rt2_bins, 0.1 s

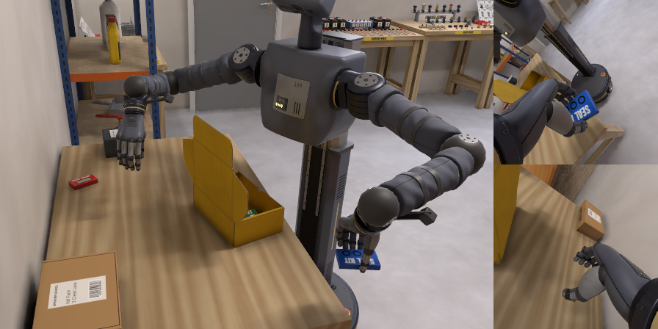R 501 -260 168, 0 0 -100, 70 71 0, 65, tips 15 7 125, 21 87 126, 4 87 126, -13 87 122, -28 89 109. L 400 447 152, 0 0 -100, 75 66 0, 51, tips 15 -15 124, 21 -81 125, 4 -81 125, -13 -81 121, -27 -77 109. Base. Camera 1176 816 778, -65 -61 -45, -70 72 4

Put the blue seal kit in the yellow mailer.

0 128 128 128 128 128 128 82 128 128 128 128 128 128 128 128 128 128 128 128 128 128 128 127 123 128 128 128 130 159 128 128 128 128 128 128 128 128 128 128 128 128 128 128 128 128 128 128
